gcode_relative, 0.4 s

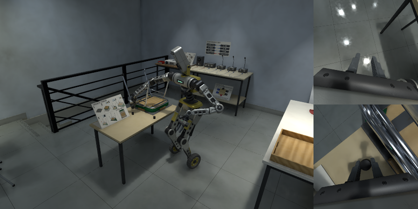R 399 -601 667, -4 -37 -93, -99 12 0, 29. L 329 268 720, 52 -7 -85, -14 -99 0, 34. Base. Camera 1430 1507 1720, -51 -76 -40, -83 56 0

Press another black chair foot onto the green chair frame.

T1 G91 G1 X41.0 Y42.9 Z57.4 A3.9 B-1.1 C8.9 S0.0
